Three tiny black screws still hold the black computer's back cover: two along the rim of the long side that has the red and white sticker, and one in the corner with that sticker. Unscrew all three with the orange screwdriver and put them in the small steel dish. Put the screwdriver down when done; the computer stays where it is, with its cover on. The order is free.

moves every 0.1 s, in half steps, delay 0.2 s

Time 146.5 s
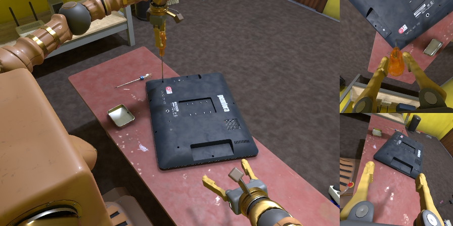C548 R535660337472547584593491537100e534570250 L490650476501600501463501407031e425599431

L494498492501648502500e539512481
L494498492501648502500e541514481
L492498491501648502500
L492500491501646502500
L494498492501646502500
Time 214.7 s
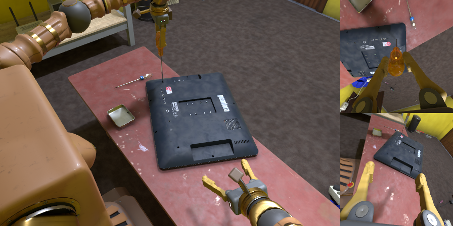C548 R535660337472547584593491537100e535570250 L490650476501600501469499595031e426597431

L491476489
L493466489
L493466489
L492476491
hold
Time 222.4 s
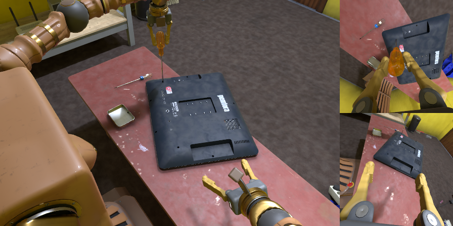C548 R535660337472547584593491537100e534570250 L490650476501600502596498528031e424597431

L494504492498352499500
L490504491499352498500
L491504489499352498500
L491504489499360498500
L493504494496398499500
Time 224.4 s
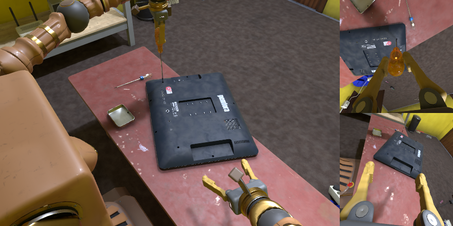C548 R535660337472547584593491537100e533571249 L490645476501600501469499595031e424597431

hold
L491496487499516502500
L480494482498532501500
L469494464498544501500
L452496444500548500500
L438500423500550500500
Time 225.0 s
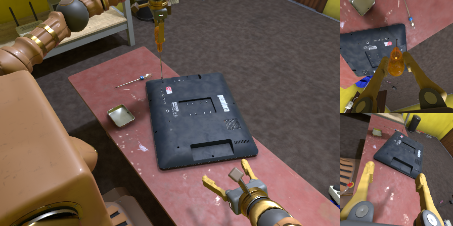C548 R535660337472547584593491537100e533571249 L489643475501600501473499596031e424596431

L425504408500550500500
L419504402498550501500
L414504397498550501500
L412504396498550501500e426520509
L412504398498550501500
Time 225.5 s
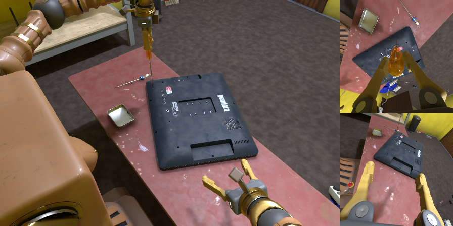C548 R535660337471547584593491537100e534571249 L478644461501600502511498599031e402598438

L417506400497550503500
L416506399498550501500
L416506397498550501500
L419508402498550501500
L433520419498550501500
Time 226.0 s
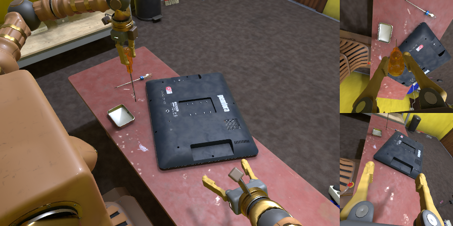C548 R535660337471547584592491537100e534571250 L462645443501600501542498591031e383600439

L451534439499550502500
L473544465499550502500
L488544484499550502500
L498536493499550502500
L499526498500548500500
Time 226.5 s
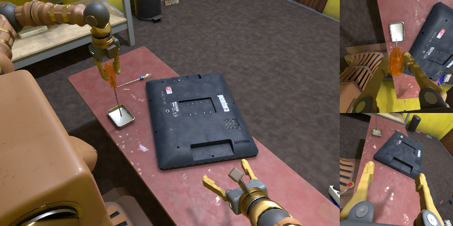C548 R535660337471547584593491537100e534571250 L448650425501600501573499568031e372602437

L499514498500534500500
L498506499
hold
hold
hold
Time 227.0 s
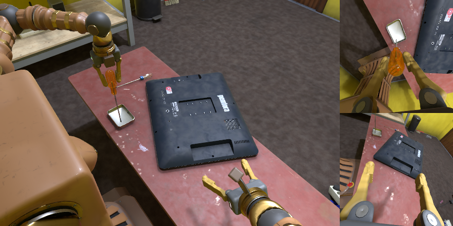C548 R535660337472547584593491537100e534571249 L448656425500600500590500544031e372603437

L501500496
L504502493
Re508510523 L507502490e527512506
L507502490
L505500491
hold
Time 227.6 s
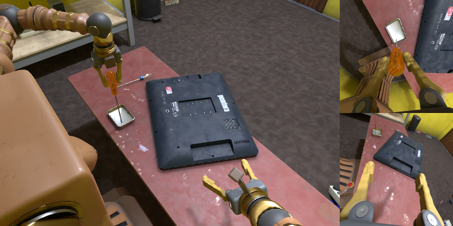C548 R535660337472547584593491537100e534571249 L449656424500600500590500544031e372603437

hold
hold
L499498496
L502498494
L503498490
L505498491
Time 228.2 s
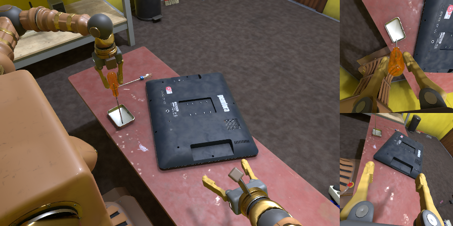C548 R535660337472547584593491537100e534571249 L450656423500600500590500544031e374604437

L505496489
L508496488
L507496485
L507496485
L507492485
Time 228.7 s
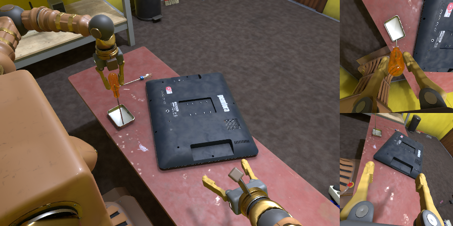C548 R535660337472547584593491537100e534571249 L451656422500600500590500544031e375604438

L508484486500504500500
L512468487500518500500
L522456484500532500500
L551458476500544500500
L584472465501548498500
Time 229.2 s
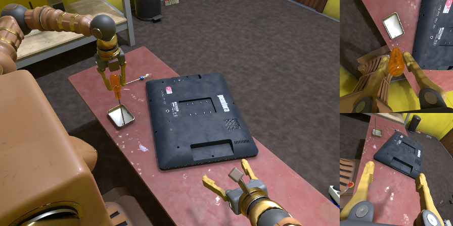C548 R535660337472547584593491537100e534571249 L453654419500600500591500542031e378603438

L615486459500550500500e644502500
L622494457501550498500
L612496461501550498500
L596498466501550498500
L568502475501550498500
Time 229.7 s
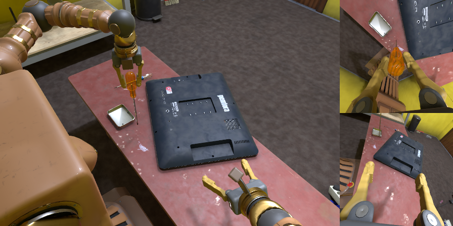C548 R535660337472547584593491537100e534571249 L470649413500600500600500510031e398601439

L545506482501546498500
L522506488501534498500
hold
hold
L498498499
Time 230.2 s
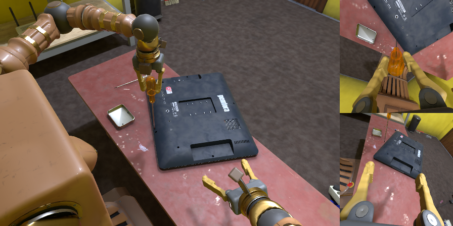C548 R535660337472547584593491537100e534571249 L484650408500600500597500477031e413601436

L498498499
hold
L498502499
L499510502
L499512502500524500500
L499508502500564500500e516520496
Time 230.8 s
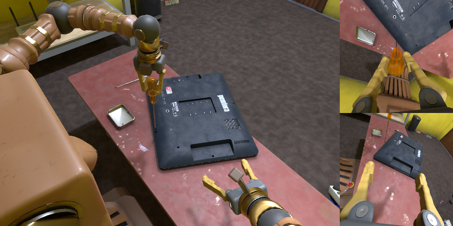C548 R535660337472547584593491537100e534571249 L484650408500600500597500474031e413601436

L500502500500604500500
L501500498500628500500
L499500498500636500500
L499498498500638500500
L499496498500638500500e511510497
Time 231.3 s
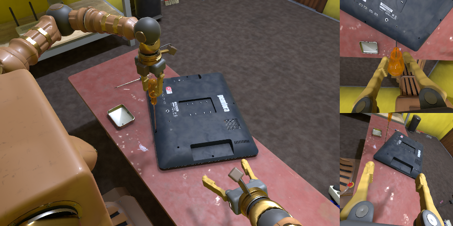C548 R535660337471547584593491537100e534571249 L485652408500600500574500433031e413602436

L499496498500638500500
L497498497500638500500
L496498499500638500500
L496498499500638500500e511510497
L496498499500638500500
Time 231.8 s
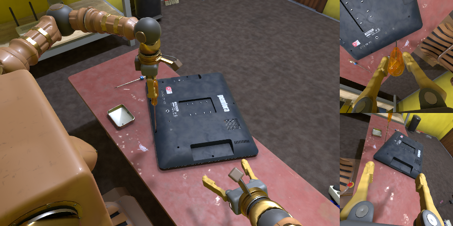C548 R535660337472547584593491537100e534571249 L485652408500600500486500401031e413602436

L496498499500640500500
L496498499500640500500
L492498498501640498500e511510497
L492498498501638498500e511512497
L496498499500638500500e511512497
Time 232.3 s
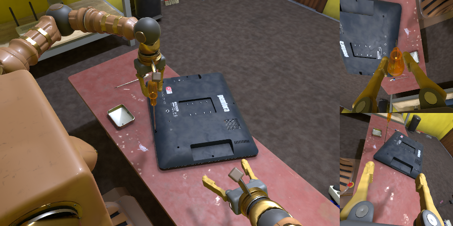C548 R535660337472547584593491537100e534571249 L484652408500600500410500457031e413602436

L499498498502638501500
L501498498502638501500
L499498498502640501500e513508498
L499496502500640500500
L498498501500640500500
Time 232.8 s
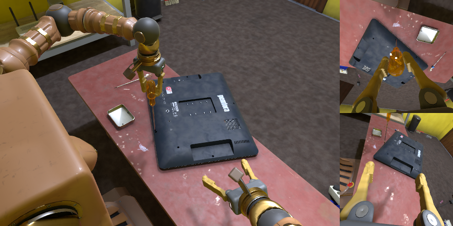C548 R535660337471547584593491537100e534571249 L484652408500600500414500552031e413603436

L499496502500638500500
L499498502500638500500e513508498
L500498500500614500500
L498498499500574500500
hold
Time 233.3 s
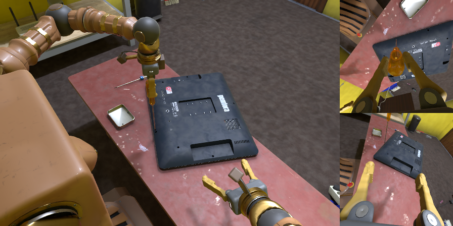C548 R535660337472547584593491537100e534571249 L484652409500600500496500600031e413603436

hold
hold
hold
L501500498
L502504499
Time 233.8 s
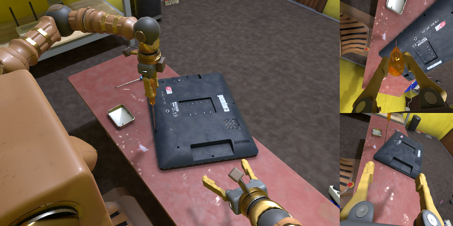C548 R535660337472547584593491537100e534571249 L484652409500600500528500596031e413603436

L502510499
L501516498
L499518498
L497516497
L497510497
hold
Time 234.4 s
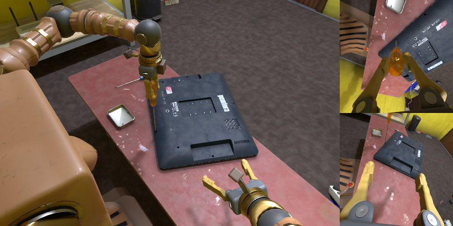C548 R535660337472547584593491537100e534571249 L485654409500600500528500596031e413604436

L498502499
hold
hold
L498504499
hold
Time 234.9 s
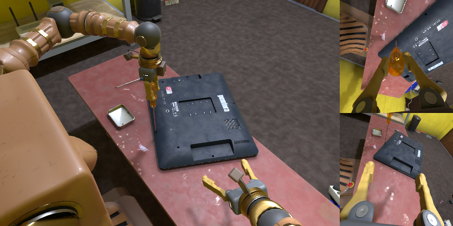C548 R535660337472547584593491537100e534571249 L485655409500600500528500596031e413604436

L497504497
L493504496501494498500
L493504496501454498500
L497504495500410500500e514512496
L501504496499374502500
L500504500498358501500e516516494
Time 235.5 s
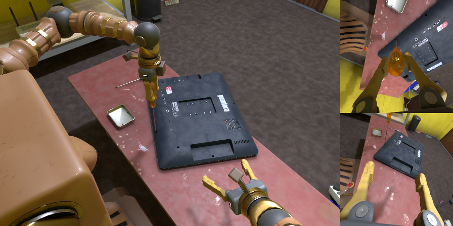C548 R535660337472547584593491537100e534571249 L484655409501600500522500597031e412604436

L496504499498354499500
L498504499498352499500
L499504496500352500500e514510496
L499504496500352500500
L496504499498352499500
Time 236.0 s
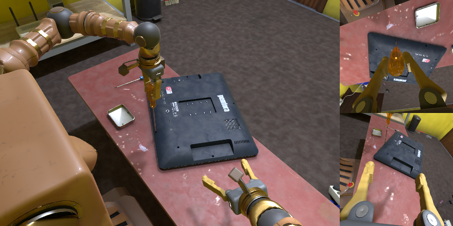C548 R535660337471547584593491537100e534571250 L485655409501600500434500575031e413605436

L494504498499352498500e509512497
L498504501498350499500
L499504496500350500500
L496504499498350499500e516514494
L499504498500352500500
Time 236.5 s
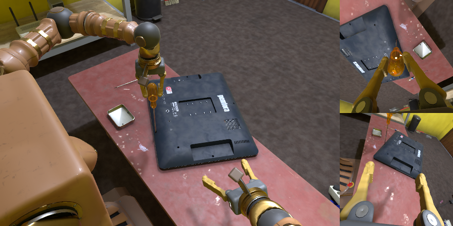C548 R535660337472547584593491537100e534571249 L484655408501600500402501481031e413605436

L496504501498352499500
L499504498500352500500e509512497
L499504498500352500500
L497504497500350500500
L497504497500350500500e514512496
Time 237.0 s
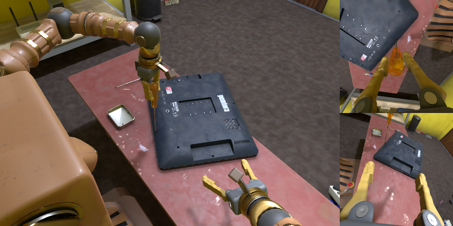C548 R535660337471547584593491537100e533571249 L485655409500600500467500406031e413605436

L496504501498350499500
L496504499498352499500
L496504499498352499500e509512497
L497504495500352500500
L499504496500352500500
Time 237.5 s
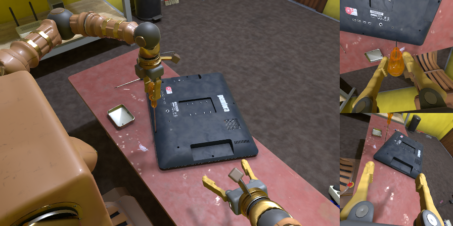C548 R535660337472547584593491537100e533571249 L485655409501600500566500424031e413606436

L496504499498352499500e512516495
L498504499498352499500
L498504499498352499500
L501504496500360500500
L501504498500398500500
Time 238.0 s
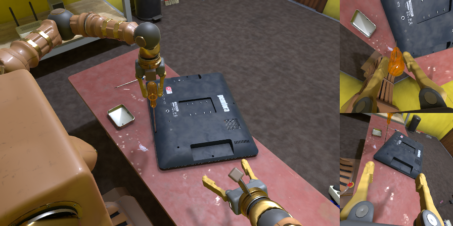C548 R535660337471547584593491537100e534571250 L484655408500600500598500519031e413607436

L497504497501442498500
hold
hold
hold
L500504500500500500500
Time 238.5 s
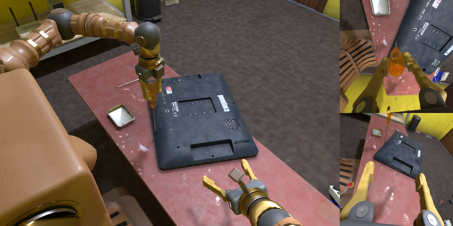C548 R535660337472547584593491537100e534571250 L484655408500600500567500575031e413606436

hold
hold
hold
L498498499
L496492499501508498500
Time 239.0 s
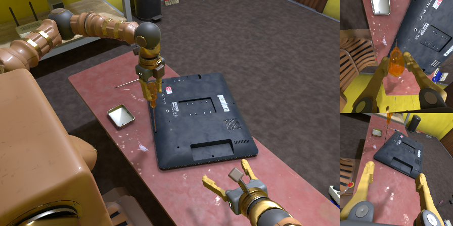C548 R535660337472547584593491537100e534571250 L485655408500600500566500575031e413606436

L496490501501546498500e509510497
L500490500500592500500
L498494499500626500500
L500498500500640500500
L500498500500644500500e514506496
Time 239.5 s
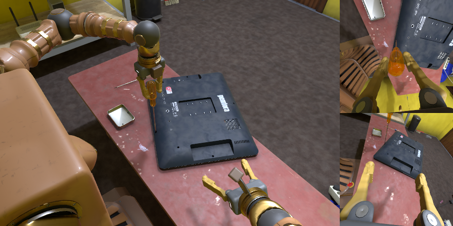C548 R535660337472547584593491537100e534571250 L485655409500600500585500552031e413606436

L500498500500646500500
L499498496502646501500
L496496499501648498500
L497498497501648498500e509508497
L498498499500648500500
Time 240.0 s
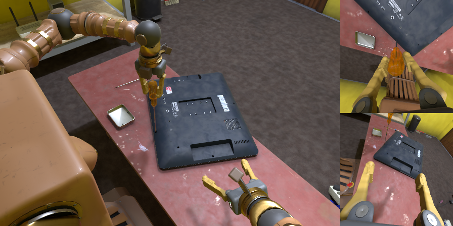C548 R535660337472547584593491537100e534571249 L485655409500600500589500454031e413606436

L498498499500646500500
L500498500500646500500e514506496
L499498498500646500500
L496498499501646498500
L496496499501648498500e514504496
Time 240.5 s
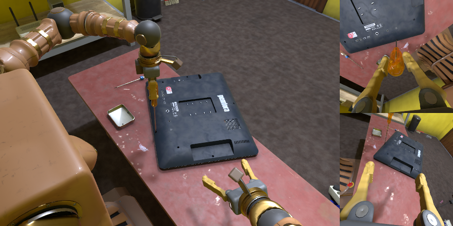C548 R535660337472547584593491537100e534571250 L485655409500600500505500400031e413605436

L496498499501648498500
L497498495502648501500
L499498496502646501500e516508494
L499498496502646501500
L498498499500646500500
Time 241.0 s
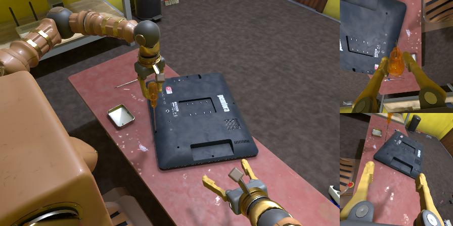C548 R535660337472547584593491537100e533571249 L484655409501600500416500446031e413605436

L498498499500648500500e509508497
L498498499500648500500
L498498499500648500500
L499500498502646501500e514510496
L499498498502646501500
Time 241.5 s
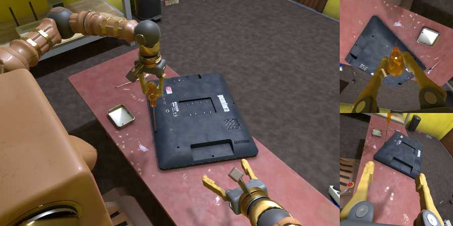C548 R535660337471547584593491537100e534571250 L485654409500600500411501545031e413605436

L499496496502646501500
L500496500500648500500
L498496499500640500500e514506496
L498498499500600500500
L494498498501556498500
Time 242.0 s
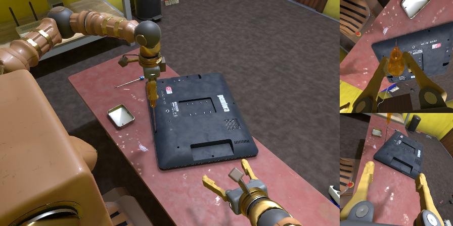C548 R535660337472547584593491537100e534571249 L485654409500600500494500600031e413605436

hold
hold
hold
hold
hold
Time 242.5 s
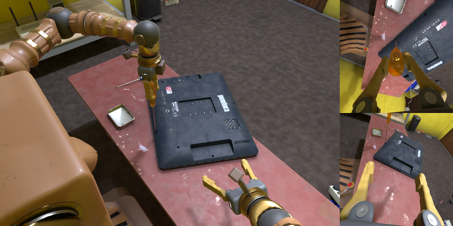C548 R535660337472547584593491537100e533571249 L484654409501600500528500596031e413605436

L502500499499500502500
L502506499
L502510499
L499510498
L495506496501492498500
L493506496501454498500
L497506497500408500500
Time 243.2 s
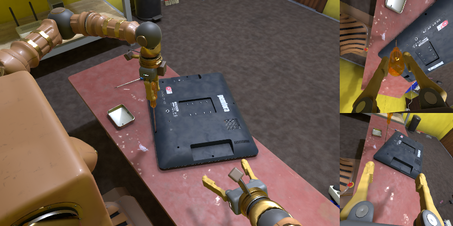C548 R535660337472547584593491537100e533571249 L485655409500600500528500596031e413605436

L499506496500374500500e516512494
L499506496500358500500
L498506499498354499500
L498506499498352499500e509514497
L498506499498352499500
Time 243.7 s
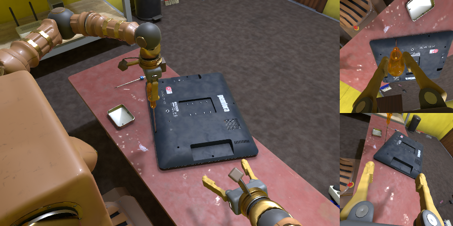C548 R535660337472547584593491537100e533571249 L485655408500600501460499592031e414605436

L498506499498352499500
L498506501498352499500e509514497
L498506501498350499500
L499506498500350500500
L495506496501350498500e509514497
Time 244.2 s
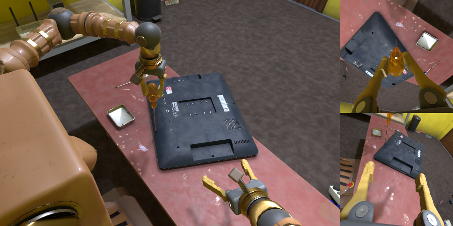C548 R535660337472547584593491537100e534571249 L485655409500600500401500512031e413606436

L495506496501352498500
L497506497501352498500
L501506498500352500500e514510496
L501506498500352500500
L498506499500352500500e509516497
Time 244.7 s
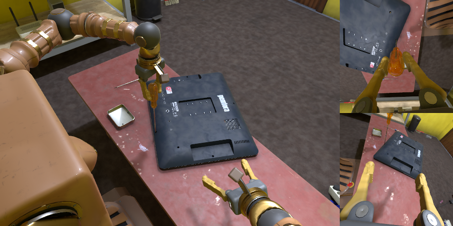C548 R535660337472547584593491537100e534571249 L485655408500600500440500420031e413606436

L498506499500350500500
L498506499500350500500
L498506499500350500500e509514497
L496506499500352500500
L496506499500352500500
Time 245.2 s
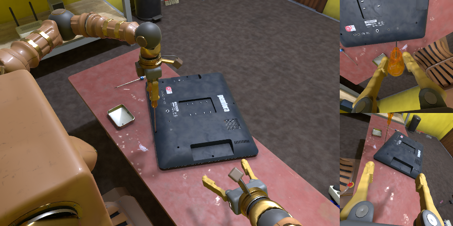C548 R535660337471547584593491537100e534571249 L485655408500600500529500404031e414607436

L499506498500352500500e509516497
L499506498500352500500
L499506498500352500500
L495506496501352498500
L494506500499350498500e505514497
